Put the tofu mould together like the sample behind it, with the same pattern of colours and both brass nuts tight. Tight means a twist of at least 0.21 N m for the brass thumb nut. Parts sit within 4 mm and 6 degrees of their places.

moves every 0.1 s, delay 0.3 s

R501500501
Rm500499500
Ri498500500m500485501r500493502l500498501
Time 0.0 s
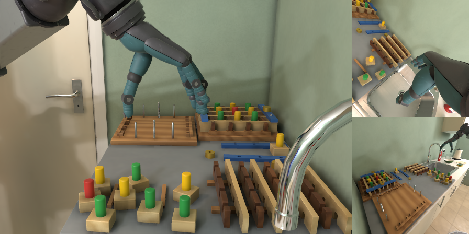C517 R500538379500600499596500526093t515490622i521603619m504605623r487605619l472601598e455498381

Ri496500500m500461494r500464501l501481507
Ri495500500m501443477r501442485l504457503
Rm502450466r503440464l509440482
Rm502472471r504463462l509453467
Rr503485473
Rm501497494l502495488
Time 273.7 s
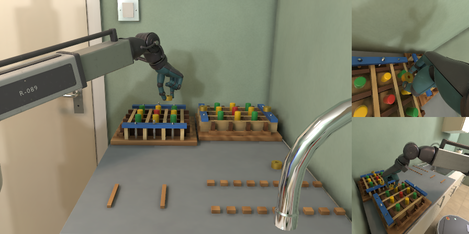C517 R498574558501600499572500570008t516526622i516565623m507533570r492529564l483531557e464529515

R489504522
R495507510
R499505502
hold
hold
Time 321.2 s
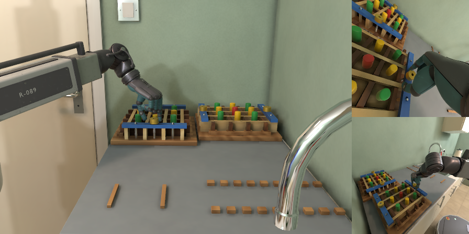C517 R485584517501600499596499473018t516524622i516577623m506536587r492531578l482532570e442538502

R527500503i500498500
R510500517i500502500
R507500523
R512501521t508503500
R504501513t509508500
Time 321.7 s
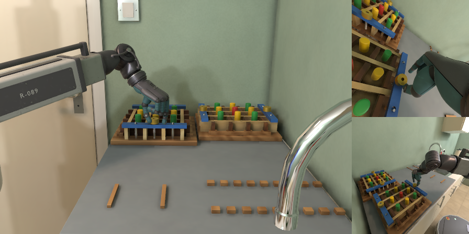C517 R491584511500600499596500473018t510521622i515571623m506537587r492531578l482532570e446538496

R490500505t506511499
R487499500t501505499
R494500500t499500500
Rt498498500
hold
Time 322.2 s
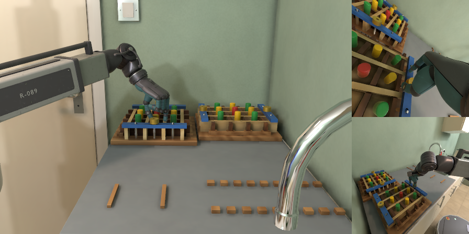C517 R491584519501600499596499472017t517523622i515573623m506536587r492531578l482532570e447538504

R500500500
R491500504
R484500505
R489500495
R498500482
R497500475
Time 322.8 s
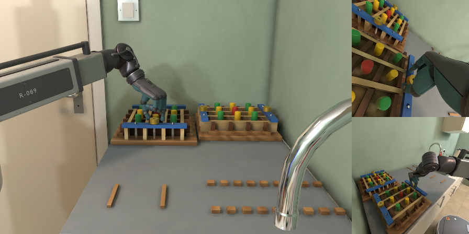C517 R487584520501600499596499472017t516523622i515573623m506536587r492531578l482532570e444538504

R492500475i498496499
R508500480i499493499
R529500487i499492499
R526500502i500499500
R510500517
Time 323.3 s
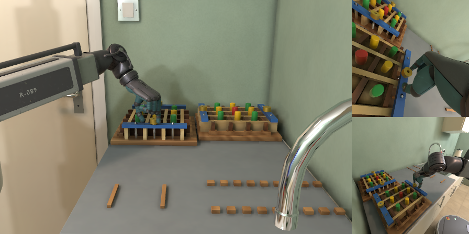C517 R483584513501600499596499473020t516522622i515577623m506536587r492531578l482532570e440539497

R507500523i500502500
R510501522t507504500i500501500
R494501518t508508499
R473501512t506511499
R475500497t501504499
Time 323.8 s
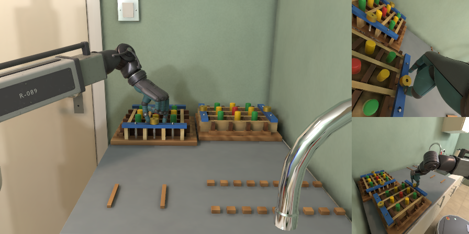C517 R490584514500600499596499473022t509518622i515572623m506536587r492531578l482532570e447538501

R492499482t499500500
R496500475t498498500
R492500475
R508500480i499493500
R529499487i499492500
